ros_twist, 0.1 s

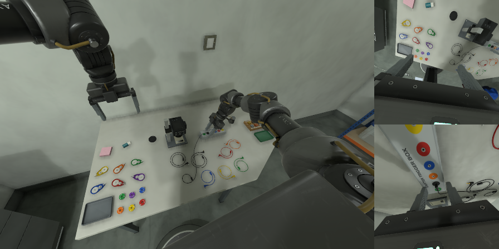R 612 -397 53, 5 46 -89, -99 11 0, 46. L 562 52 409, 0 0 -100, 0 -100 0, 110. Camera 125 -31 728, 64 -27 -72, -39 -92 0

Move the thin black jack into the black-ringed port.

right_twist: {linear: {x: -0.005, y: -0.036, z: 0.146}, angular: {x: 0.00, y: 0.00, z: 0.00}}
right_gripper: {position: 0.070}
left_twist: {linear: {x: 0.000, y: 0.000, z: 0.000}, angular: {x: 0.00, y: 0.00, z: 0.00}}
left_gripper: {position: 0.110}
